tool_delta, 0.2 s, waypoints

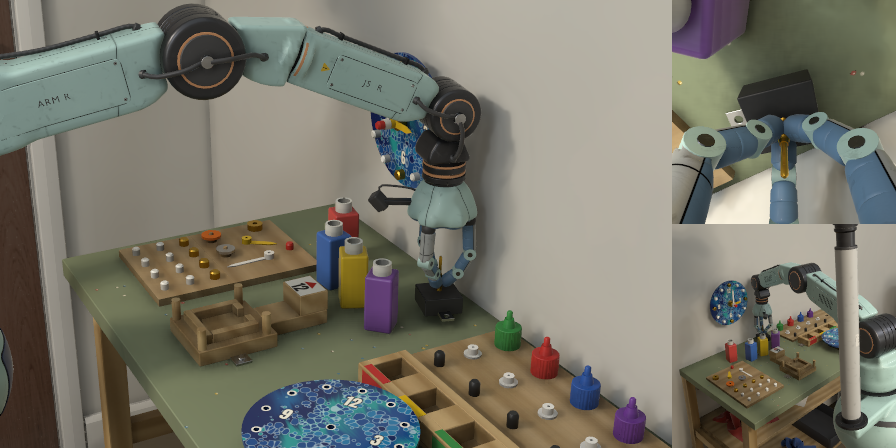R 153 719 1434, 0 100 0, 55 0 84, 1, tips 0 -8 146, 7 4 146, -8 4 146. Base. Camera 779, 0 41 91, 100 -1 0

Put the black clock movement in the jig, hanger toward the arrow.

R501499468500500498517t500520487i475486479m525485480 B500500500
